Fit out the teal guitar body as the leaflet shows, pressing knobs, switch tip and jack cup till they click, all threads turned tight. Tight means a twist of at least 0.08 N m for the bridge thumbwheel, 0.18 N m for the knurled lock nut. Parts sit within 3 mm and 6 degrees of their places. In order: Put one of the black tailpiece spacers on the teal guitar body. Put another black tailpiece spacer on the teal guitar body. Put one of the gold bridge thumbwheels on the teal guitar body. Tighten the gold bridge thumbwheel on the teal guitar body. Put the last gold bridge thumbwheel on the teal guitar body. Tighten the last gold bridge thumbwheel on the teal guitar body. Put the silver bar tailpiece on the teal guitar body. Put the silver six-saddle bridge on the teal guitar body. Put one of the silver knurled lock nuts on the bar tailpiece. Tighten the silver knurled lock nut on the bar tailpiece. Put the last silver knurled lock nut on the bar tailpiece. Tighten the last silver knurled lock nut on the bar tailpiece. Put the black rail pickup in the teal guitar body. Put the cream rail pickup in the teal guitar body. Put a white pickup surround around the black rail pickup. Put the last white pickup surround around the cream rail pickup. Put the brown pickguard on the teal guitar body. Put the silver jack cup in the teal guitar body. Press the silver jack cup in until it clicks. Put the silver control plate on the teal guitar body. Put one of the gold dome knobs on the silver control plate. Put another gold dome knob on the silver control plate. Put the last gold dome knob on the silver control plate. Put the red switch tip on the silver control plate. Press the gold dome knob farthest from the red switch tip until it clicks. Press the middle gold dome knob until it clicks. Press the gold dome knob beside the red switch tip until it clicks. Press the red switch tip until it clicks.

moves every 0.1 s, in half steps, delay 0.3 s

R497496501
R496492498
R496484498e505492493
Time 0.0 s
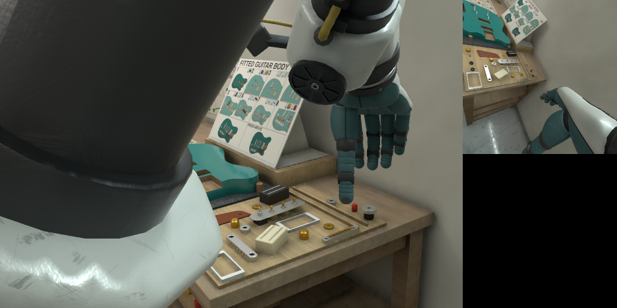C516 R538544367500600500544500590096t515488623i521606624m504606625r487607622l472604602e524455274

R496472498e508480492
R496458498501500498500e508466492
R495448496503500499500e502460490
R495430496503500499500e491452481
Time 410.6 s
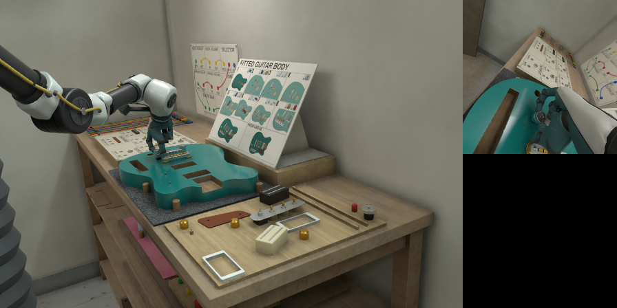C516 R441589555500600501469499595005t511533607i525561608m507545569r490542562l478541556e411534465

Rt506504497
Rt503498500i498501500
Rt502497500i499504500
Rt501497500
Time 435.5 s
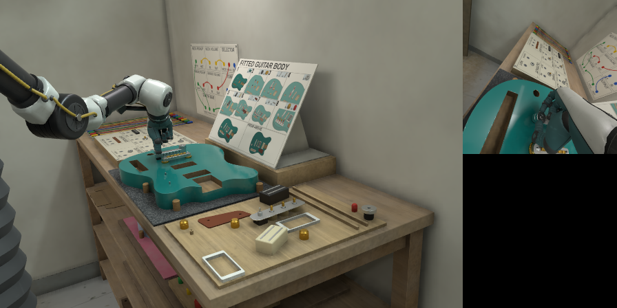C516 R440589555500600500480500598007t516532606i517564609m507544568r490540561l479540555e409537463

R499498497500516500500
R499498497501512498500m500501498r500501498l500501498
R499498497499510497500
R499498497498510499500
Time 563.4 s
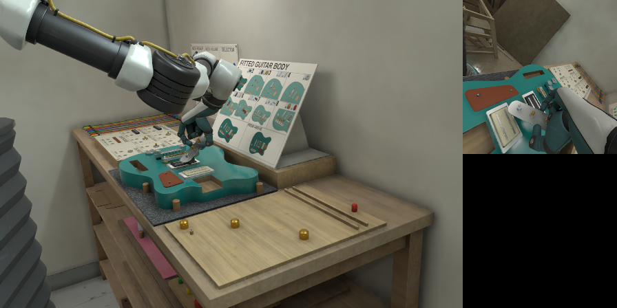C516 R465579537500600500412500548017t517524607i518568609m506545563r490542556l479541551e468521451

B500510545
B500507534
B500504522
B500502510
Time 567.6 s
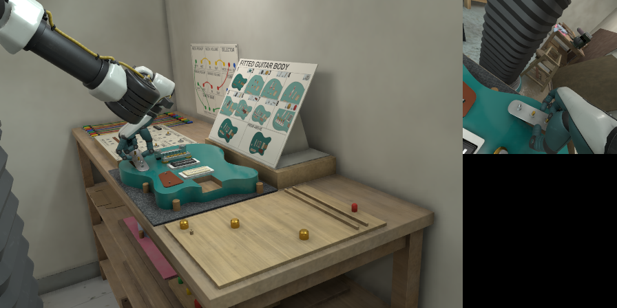C516 R427588544500600500412500453017t517524607i518568609m506545563r490542556l479541551e448531480

R486496476499506502500 B499484511
R486496476 B499484511
R486496478500504500500 B499484512
R486496478500504500500 B499484512
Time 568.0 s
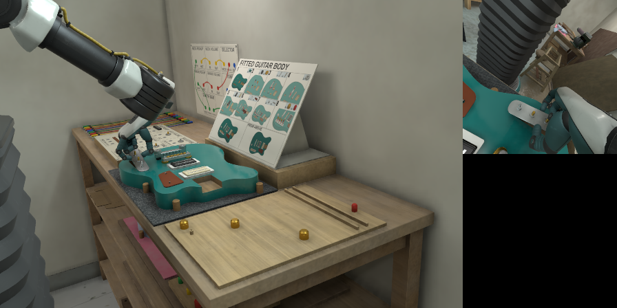C516 R427588544500600500412501453017t517524607i518568609m506545563r490542556l479541551e454531480

R486496478500506500500 B499484511
R487496479 B499485510
R488496482500504500500 B499486510
R488496482500504500500 B499487510
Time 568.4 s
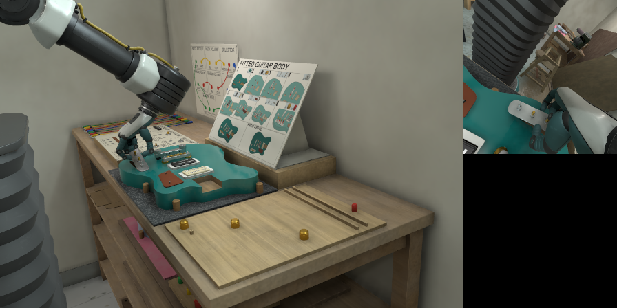C516 R427588544500600500412500453017t517524607i518568609m506545563r490542556l479541551e463529482

R488496484500504500500 B499489508
R489496484 B500490507
R490496487500502500500 B500491506
R493498490 B500493505
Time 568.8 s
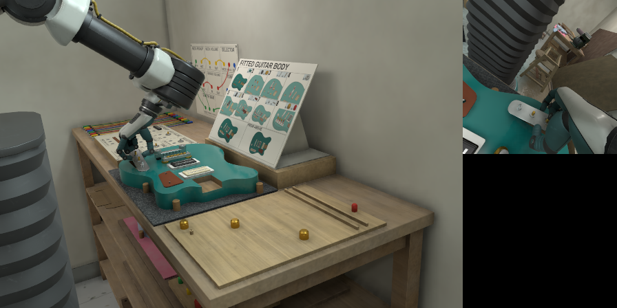C516 R427588544500600500412500453017t517524607i518568609m506545563r490542556l479541551e473526485

R494498493500502500500 B499495504
B499497503
hold
R499496497
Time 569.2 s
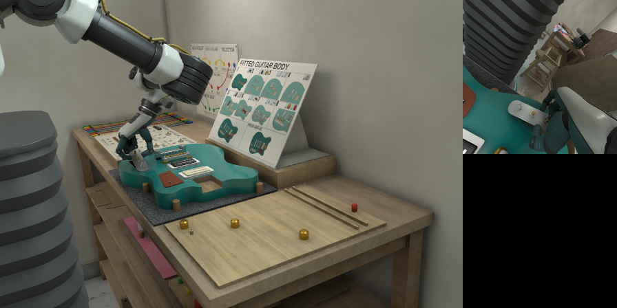C516 R427589544500600500412500453017t517524607i518568609m506545563r490542556l479541551e476525486

hold
R498496499
hold
hold
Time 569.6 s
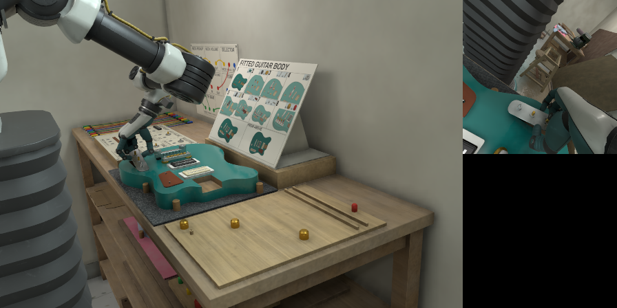C516 R427588544500600500412500453017t517524607i518568609m506545563r490542556l479541551e476525487

R498496499489500495500
R497496501479500489500
R495498502473498486500
R497498503472498485500
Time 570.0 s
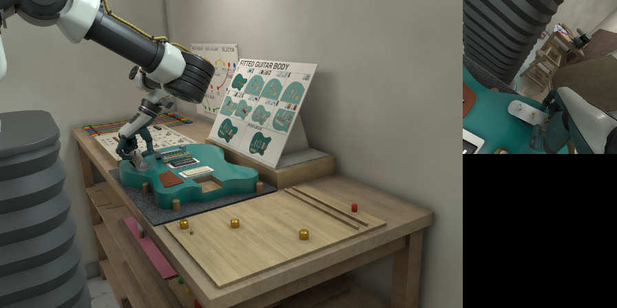C516 R427588543501600499412500453017t517524607i518568609m506545563r490542556l479541551e477524487

R497496503472498485500
R495496502475498487500
R496496500484500491500
hold
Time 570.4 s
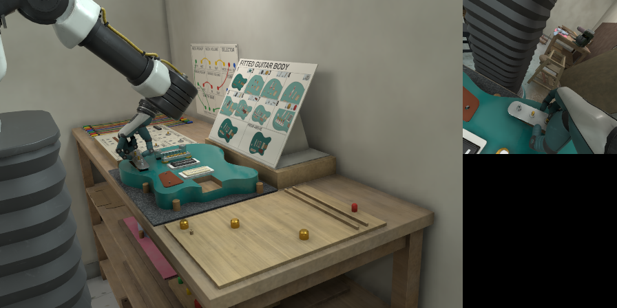C516 R427588543510598480412499452017t517524607i518568609m506545563r490542556l479541551e465534491

hold
hold
hold
hold
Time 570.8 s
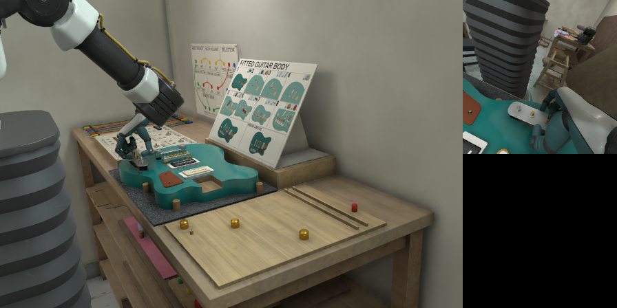C516 R427588544515594471412499452017t517524607i518568609m506545563r490542556l479541551e456538495

hold
hold
R499496497
hold
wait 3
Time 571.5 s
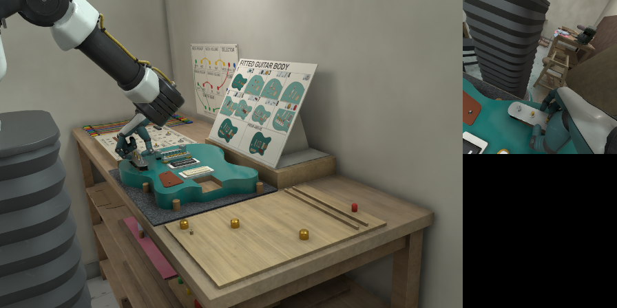C516 R427588543515595471412499452017t517524607i518568609m506545563r490542556l479541551e456538495

R501496498
R502498496
R499502497
R499504497
R498504499
R498504499
R496506498
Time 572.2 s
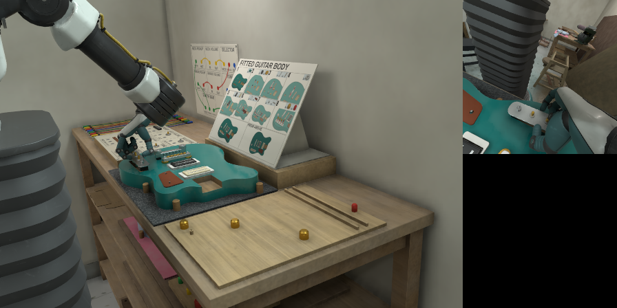C516 R427589543515595471412499452017t517524607i518568609m506545563r490542556l479541551e456538495

R499506497
R499506497
R499506497
R498504499
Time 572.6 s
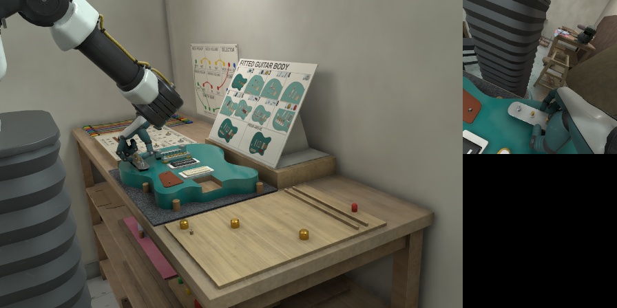C516 R427591543515595471412499452017t517524607i518568609m506545563r490542556l479541551e455538495

R498504499
R499504497t501505498i501495498m500500499r500501500l500500499
R499506497t500503500i500497500
Rt500498502i499499503m500499511r500498510l500498508
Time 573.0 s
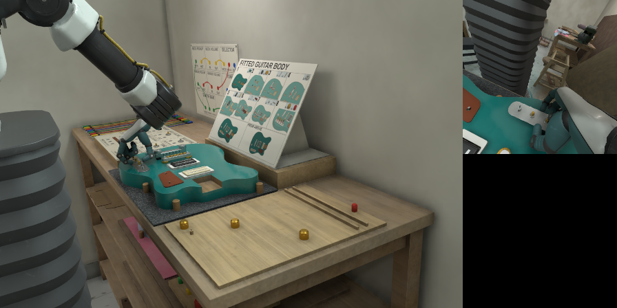C516 R427592543515595471412499452009t517529606i518562606m506545563r490542556l479541551e454539495

Rt500500502i500499503
Rt500502502i500498503
Ri500496501
Rt500504500i500495500
